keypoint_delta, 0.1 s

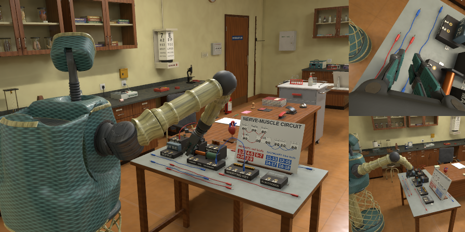R 55 690 1843, -48 84 25, 47 0 88, 22. Base. Camera 817, -1 24 97, 100 4 0

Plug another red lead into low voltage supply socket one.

R473521506484481528490480524
